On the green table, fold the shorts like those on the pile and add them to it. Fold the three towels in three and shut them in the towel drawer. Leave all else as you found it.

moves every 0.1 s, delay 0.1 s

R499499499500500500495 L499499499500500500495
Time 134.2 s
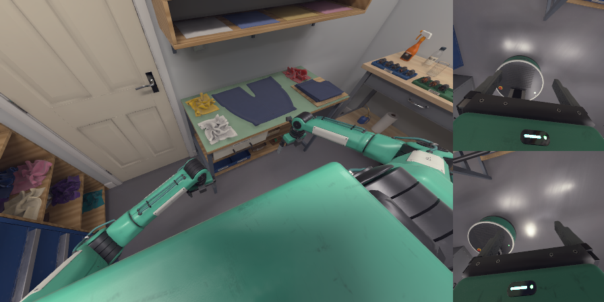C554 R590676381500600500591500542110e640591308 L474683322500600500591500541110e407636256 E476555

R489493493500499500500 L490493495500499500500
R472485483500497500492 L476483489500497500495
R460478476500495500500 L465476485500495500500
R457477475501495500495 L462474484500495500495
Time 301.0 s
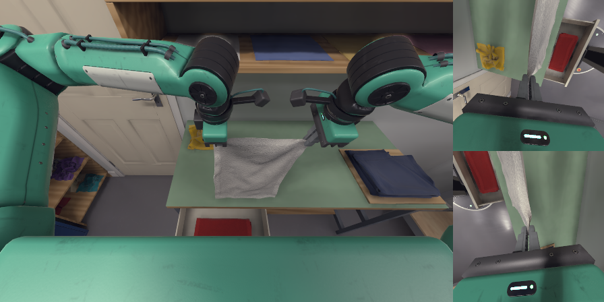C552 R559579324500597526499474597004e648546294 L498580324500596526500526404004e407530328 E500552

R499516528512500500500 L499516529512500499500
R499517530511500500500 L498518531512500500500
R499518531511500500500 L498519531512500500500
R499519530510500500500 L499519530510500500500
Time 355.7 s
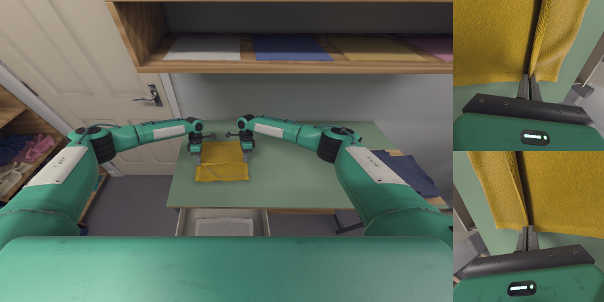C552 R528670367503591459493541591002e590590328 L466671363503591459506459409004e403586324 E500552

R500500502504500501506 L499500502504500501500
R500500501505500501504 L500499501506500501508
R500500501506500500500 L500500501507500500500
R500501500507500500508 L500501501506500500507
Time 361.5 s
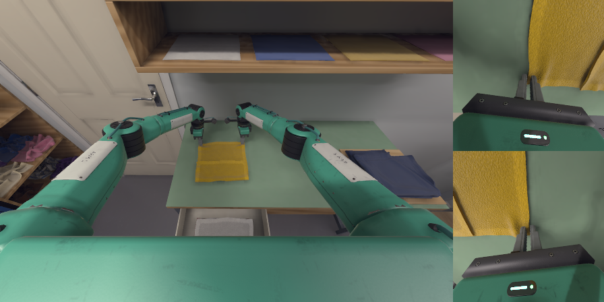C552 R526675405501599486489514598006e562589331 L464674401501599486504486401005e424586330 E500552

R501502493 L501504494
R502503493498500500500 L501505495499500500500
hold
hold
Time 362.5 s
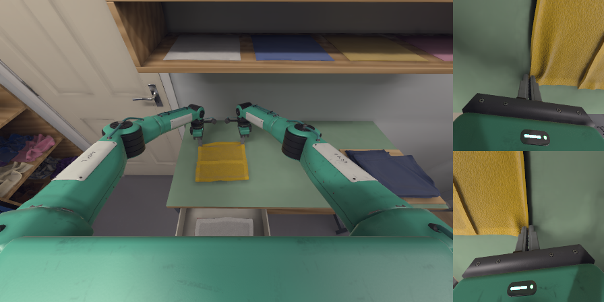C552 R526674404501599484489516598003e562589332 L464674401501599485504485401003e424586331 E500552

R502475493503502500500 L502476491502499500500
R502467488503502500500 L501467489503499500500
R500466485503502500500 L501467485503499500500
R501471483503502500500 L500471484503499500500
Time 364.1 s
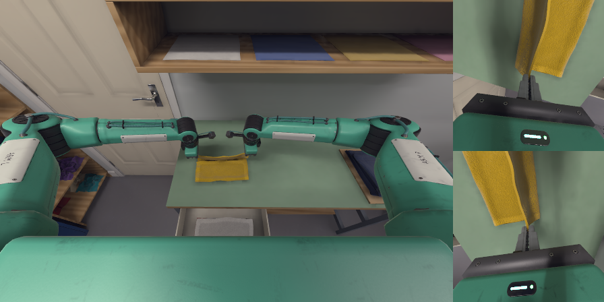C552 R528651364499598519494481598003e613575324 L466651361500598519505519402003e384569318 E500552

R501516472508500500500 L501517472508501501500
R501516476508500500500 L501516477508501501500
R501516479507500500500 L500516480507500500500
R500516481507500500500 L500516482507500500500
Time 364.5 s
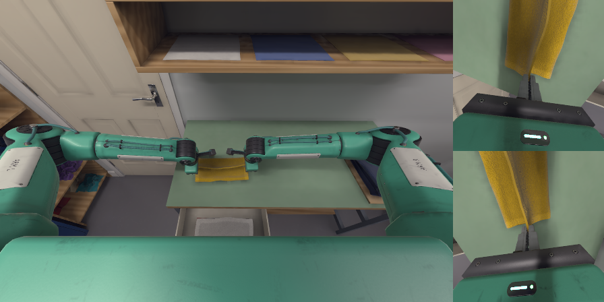C552 R528658352498595530495470595003e617581320 L466658350499595530504530405003e381575315 E500552

R500516484507500500500 L501516483507500500500
R500517486507500501500 L501517486507500501500e503513498
R501516489507500501500 L501516490507500501500
R501511493 L501510494505500500500
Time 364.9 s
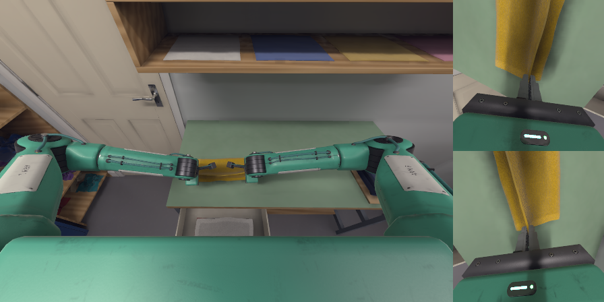C552 R528666346498592540496460592003e618587317 L467666344498592540504540408003e381582313 E500552

hold
hold
hold
hold
hold
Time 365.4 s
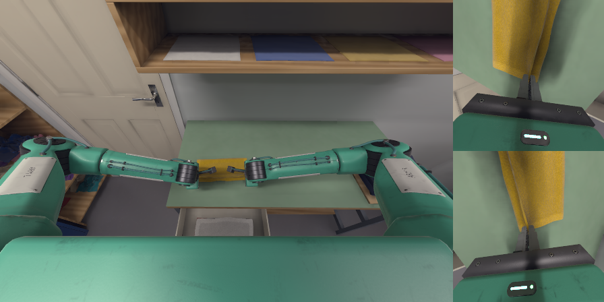C552 R528668345497591542495458591003e618590316 L467668343498591542505542409003e381584312 E500552

R500500501 L500499500
hold
hold
hold
R500500498499500500506 L500500499499500500506
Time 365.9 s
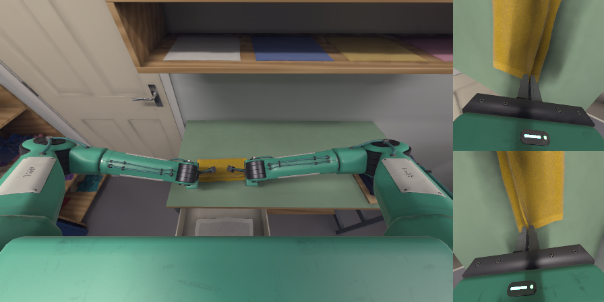C552 R528668346497591542495458591003e618590316 L467668343498591542505542409003e381584312 E500552

R500500498497500500512 L500501498497500500512
R500500498496500500500 L500501497496500500500
R500500497496500499507 L500500497496500500507
R500501496496500499500 L500500496496500500500
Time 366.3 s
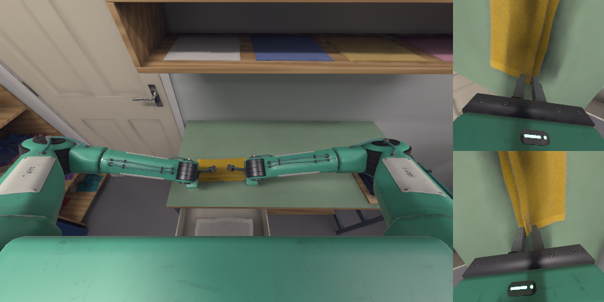C552 R528669345498593538495462592022e618589316 L467669342498592538505538408022e381584312 E500552

R500500495496500500500 L500500495496500500500
R501500493494500500500 L501500493494500500500
R501500489492500500500 L501500490492500500500
R501500486491500500500e499495503 L501500486491500499500
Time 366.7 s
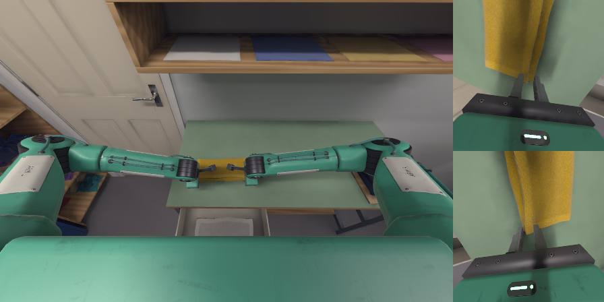C552 R528669343498595530495470595022e618589317 L467669340498595531505531405022e382583313 E500552

R500499484491500499500 L500500483490500499500
R500499486491500499500 L500499485490500500500
R500497488490500500503 L501497488490500500503
R501489492490500500500 L501489492491500499500e500488504
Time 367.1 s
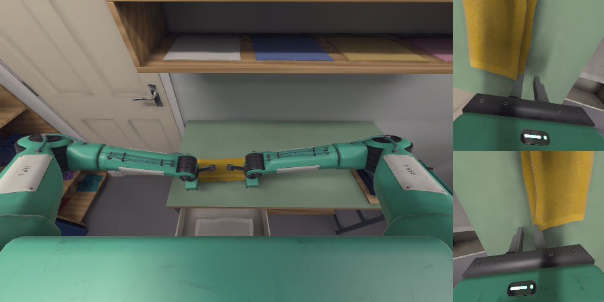C552 R529669337499599517495483598022e617587318 L467669334499599517505517402022e381582313 E500552

R501481494491500500505 L501480495491500499504e499485504
R500477496491500500500 L500476496491500500500
R500478496491501499507 L500478496491499500500
R500485498493507500500 L501486498493493499500
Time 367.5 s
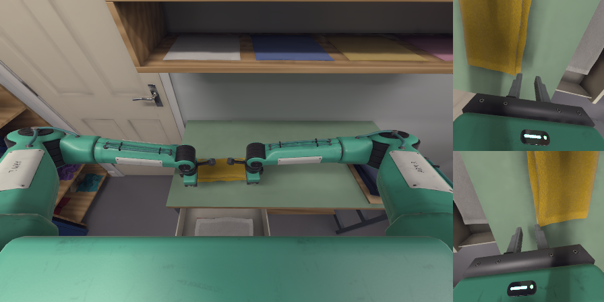C552 R529661335499600503495497600029e618583319 L467661332500600504505504400027e380577314 E500552

R500495499496514501500 L501495499496487498504
R500500500498518502500 L500500500498483498500
R500500501498518502504 L500500501498482498500
R500499502498517502500 L500500502498483498500
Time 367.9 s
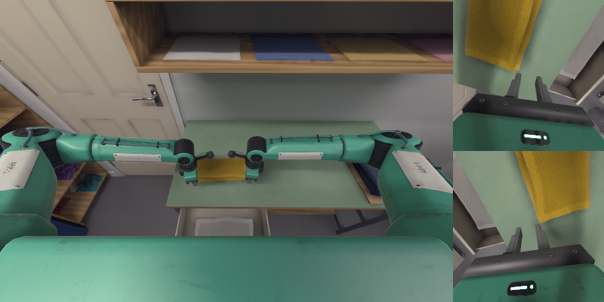C552 R529659335498600498516503599033e619583318 L467659332503600498525497403031e379576313 E500552

R499500503498517502500 L500500503499483498503
R499500503498518502500e502502498 L500500503499483498500e498501498
R500499504498517502503 L501499504498483498500
R500499505499517502500 L501499505498482498500
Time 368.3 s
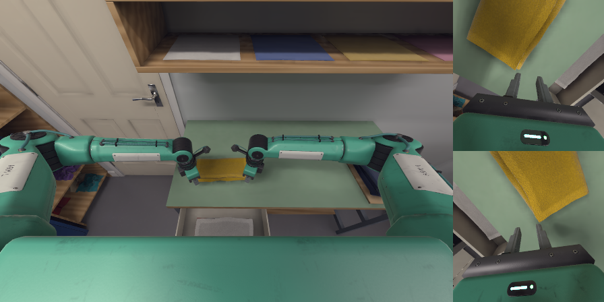C552 R528659337494600495541507591036e620585317 L467659334506600497548494413034e378578311 E500552

R500500505499517502500 L500500506498483498504
R500501506498518502500 L500500507499483498500
R499500507498518502504 L500500507499483498500
R499500508498517502500 L500501508498483498500
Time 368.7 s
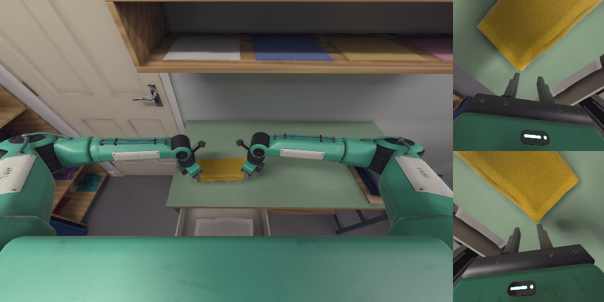C552 R528659340490599495562511577040e621586315 L467659337510599496569490428038e377579310 E500552

R500501509498517502500 L500501509498482497503
R500501509498517502500 L500501510498483497500
R500501510498517502503 L500501510499483498500
R500501511498518502500 L500501511499482498500
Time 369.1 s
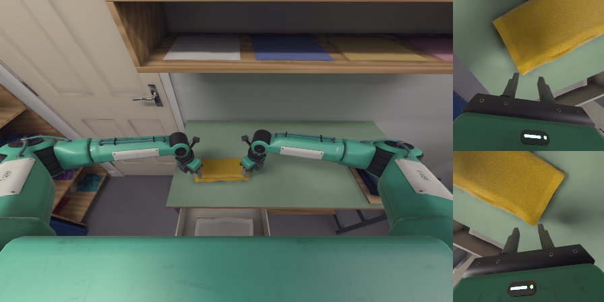C552 R528660344486599495580515559043e621589314 L467660342515599496585485449041e376581308 E500552

R500502511499518502500e499502499 L500501512498483498504e501501501
R500502513499517502500 L499502513498483498500
R500502513498517502504 L500502513498483498500
R499503513498518502500 L499503513498483498500
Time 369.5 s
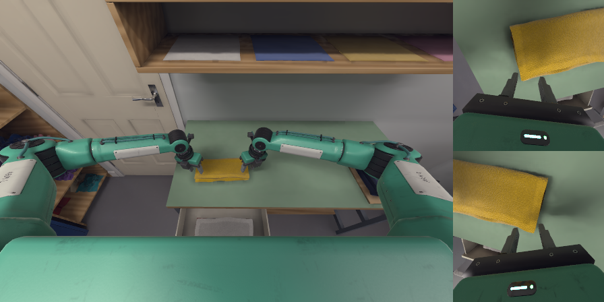C552 R528661350482598496592518536047e621590314 L467661347518598498594482473045e376582308 E500552

R499503514498517502500 L499503514499483498503
R500503516498517502500 L499503516499482498500
R500503514499516502500 L499503515499483498500
R500502508500510501500 L500502509499490499500
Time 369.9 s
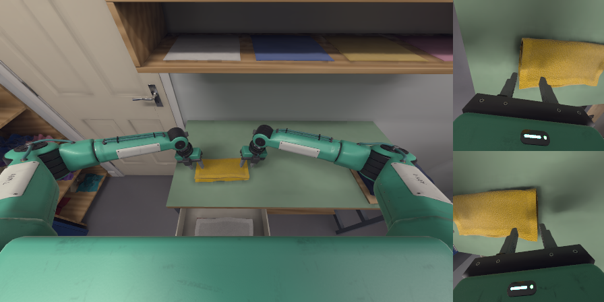C552 R528663356478598498597522510047e620592313 L467663354522598500598478498048e377585308 E500552

R500500503500504501500
hold
hold
hold
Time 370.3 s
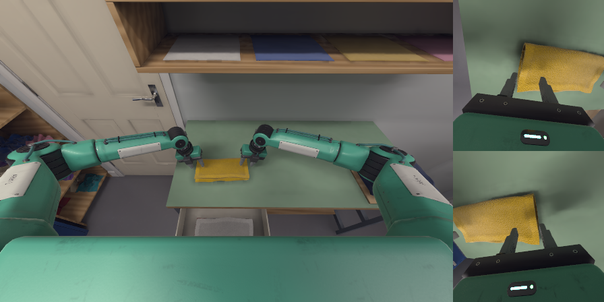C552 R527663358477597499597523504047e620594313 L467663356522597501597478504048e377586308 E500552

hold
R501511499 L499511500
R501522500 L499522500
R501522499 L500522499e505508501
R501514500e496504501 L500515499
